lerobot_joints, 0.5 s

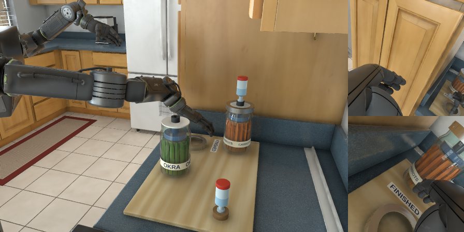R joints 80 10 -99 57 45 -69 91, 685 -76 53, 6 0 -100, 88 -47 5, 81, tips 13 -23 96, 17 105 93, 3 106 94, -11 103 94, -24 99 76. L joints 10 81 20 131 91 -64 85, 436 250 360, 19 -78 -60, -94 -33 13, 81, tips 13 10 103, 18 -89 104, 3 -89 105, -11 -90 102, -24 -88 86. Torso joints 814. Base. Camera 322 -952 509, 29 88 -38, 95 -31 0
{"right_j1.pos": 79.7, "right_j2.pos": 9.8, "right_j3.pos": -99.2, "right_j4.pos": 56.9, "right_j5.pos": 45.5, "right_j6.pos": -68.9, "right_j7.pos": 90.5, "right_grip.pos": 100, "right_thumb_x.pos": 12.7, "right_thumb_y.pos": -22.8, "right_thumb_z.pos": 96.5, "right_index_x.pos": 17.5, "right_index_y.pos": 105.2, "right_index_z.pos": 93.3, "right_middle_x.pos": 3.3, "right_middle_y.pos": 105.7, "right_middle_z.pos": 94.4, "right_ring_x.pos": -10.7, "right_ring_y.pos": 103.2, "right_ring_z.pos": 93.9, "right_little_x.pos": -24.2, "right_little_y.pos": 99.3, "right_little_z.pos": 76.3, "left_j1.pos": 9.7, "left_j2.pos": 80.5, "left_j3.pos": 20.4, "left_j4.pos": 131.4, "left_j5.pos": 91.5, "left_j6.pos": -63.8, "left_j7.pos": 84.8, "left_grip.pos": 100, "left_thumb_x.pos": 12.6, "left_thumb_y.pos": 10.3, "left_thumb_z.pos": 103.3, "left_index_x.pos": 17.7, "left_index_y.pos": -89.0, "left_index_z.pos": 104.3, "left_middle_x.pos": 3.3, "left_middle_y.pos": -89.5, "left_middle_z.pos": 105.3, "left_ring_x.pos": -10.6, "left_ring_y.pos": -90.1, "left_ring_z.pos": 102.1, "left_little_x.pos": -23.7, "left_little_y.pos": -87.8, "left_little_z.pos": 85.8, "t1.pos": 814.0, "forward.pos": 0.0, "left.pos": 0.0, "turn_left.pos": 0.0}

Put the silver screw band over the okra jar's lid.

{"right_j1.pos": 76.5, "right_j2.pos": 8.0, "right_j3.pos": -99.6, "right_j4.pos": 52.6, "right_j5.pos": 43.5, "right_j6.pos": -65.7, "right_j7.pos": 90.8, "right_grip.pos": 100, "right_thumb_x.pos": 12.8, "right_thumb_y.pos": -19.4, "right_thumb_z.pos": 97.8, "right_index_x.pos": 17.6, "right_index_y.pos": 99.3, "right_index_z.pos": 97.2, "right_middle_x.pos": 3.3, "right_middle_y.pos": 100.2, "right_middle_z.pos": 98.6, "right_ring_x.pos": -10.7, "right_ring_y.pos": 99.0, "right_ring_z.pos": 97.0, "right_little_x.pos": -24.1, "right_little_y.pos": 95.8, "right_little_z.pos": 79.8, "left_j1.pos": 9.7, "left_j2.pos": 80.5, "left_j3.pos": 20.4, "left_j4.pos": 131.4, "left_j5.pos": 91.5, "left_j6.pos": -63.8, "left_j7.pos": 84.8, "left_grip.pos": 100, "left_thumb_x.pos": 12.6, "left_thumb_y.pos": 10.3, "left_thumb_z.pos": 103.3, "left_index_x.pos": 17.7, "left_index_y.pos": -89.0, "left_index_z.pos": 104.3, "left_middle_x.pos": 3.3, "left_middle_y.pos": -89.5, "left_middle_z.pos": 105.3, "left_ring_x.pos": -10.6, "left_ring_y.pos": -90.1, "left_ring_z.pos": 102.1, "left_little_x.pos": -23.7, "left_little_y.pos": -87.8, "left_little_z.pos": 85.8, "t1.pos": 814.0, "forward.pos": 0.1, "left.pos": -0.1, "turn_left.pos": 0.0}
